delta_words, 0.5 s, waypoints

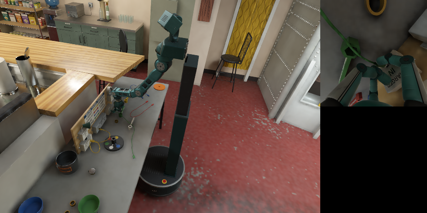R -335 1236 1472, -36 93 7, -92 -36 17, 24, tips 0 29 106, 14 8 137, -13 7 137. Base. Camera 1269, 5 61 79, 100 -8 0

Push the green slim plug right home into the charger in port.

R left 8 up 1 away 2 close 15t500500500i487493490m513493491
